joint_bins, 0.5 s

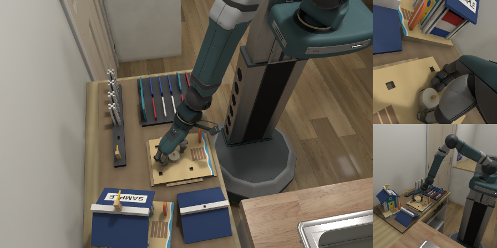R joints 65 56 105 -15 -1, 303 -496 911, -3 5 -100, 43 -90 -6, 50, tips 15 15 125, 21 83 126, 4 77 125. Torso joints 807. Base. Camera 733 -542 1741, -54 11 -83, 19 98 1

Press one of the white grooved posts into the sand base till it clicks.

128 106 138 140 128 126 128 128 128 127 126 127 128 129 128 128 128 128 128
